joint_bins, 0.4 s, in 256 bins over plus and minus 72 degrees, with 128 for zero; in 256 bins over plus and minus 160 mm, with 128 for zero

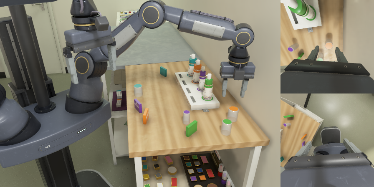R joints -48 30 1 74 -13 92 50, 374 56 309, 0 0 -100, 0 -100 0, 110. L joints 23 43 -16 49 -6 78 98, 528 540 112, -1 0 -100, 75 66 -1, 56. Torso joints 503. Base. Camera 925 -224 564, -69 54 -48, 64 76 -5

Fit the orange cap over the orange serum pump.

128 128 128 128 128 128 128 255 129 134 128 127 129 123 129 129 128 128 128 128
